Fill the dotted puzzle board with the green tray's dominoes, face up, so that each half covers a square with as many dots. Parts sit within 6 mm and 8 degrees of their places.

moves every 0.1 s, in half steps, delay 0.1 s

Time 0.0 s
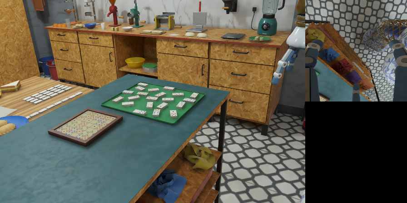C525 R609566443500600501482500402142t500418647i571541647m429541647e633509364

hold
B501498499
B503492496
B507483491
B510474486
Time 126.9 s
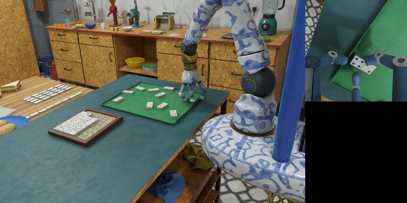C525 R544626536508600498413508548038t500472633i523514633m476513633e565502492

R500508500m505498500
Rt500504500i496497500m504497500
Rt500498500i499500500m501499500
Rt500500499i497499498m503498498
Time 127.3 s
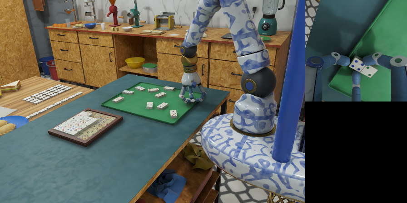C525 R544628536508600498413508548029t500478633i520511633m480511633e564502493

Rt500501498i495498497m505498497
Rt500503498i494497497m506497497
Rm506498497
hold
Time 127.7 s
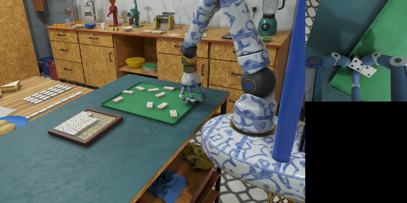C525 R544628536508600498413508548028t500479631i520510632m480510633e564502493

hold
R500496500
R500488500
R495474496500502500500
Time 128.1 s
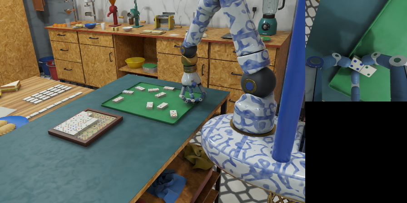C525 R544627536508600498413508548027t500480631i520509632m480509633e565502492

R485466489502506501500
R461468477501516503500
R439476462501524504500
R413482450503534505500
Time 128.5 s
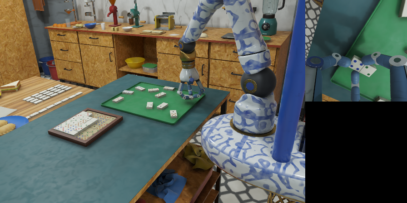C525 R540621534507600499416507553027t500480631i520509632m480509633e566500488

R396484438505540506500
R388486431504544508500
R386488430501544509500
R385492432501544509500
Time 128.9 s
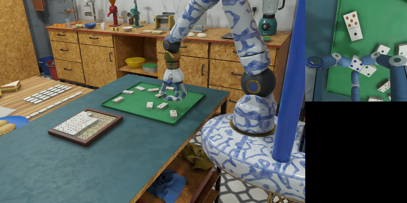C525 R519618521503600500433502574027t500480631i520509632m480509633e562500481

R385494432501544509500
R386496430501544509500e449516469
R386496430499546510500
R384496430499546510500
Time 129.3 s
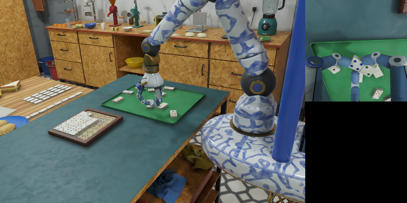C525 R494616506498600501461498592026t500480631i520509632m480509633e552503476

R385496432499544510500
R385496432499544510500
R385496432499544510500
R385498432497544510500
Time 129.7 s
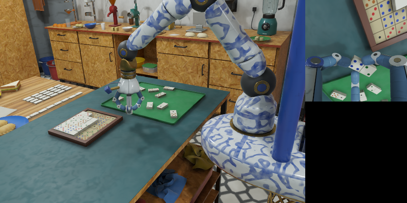C525 R470615491492600502493498600026t500480631i520509632m480509633e540509469

R384502434496544511500
R384506434496544511500
R390508436496542511500
R406512445497536510500
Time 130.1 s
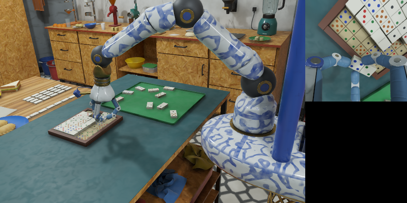C525 R445615476487599503526501597026t500480631i520509632m480509633e526520460

R425514458497528510500
R451516474496518507500
R476514490499510504500
R492508500
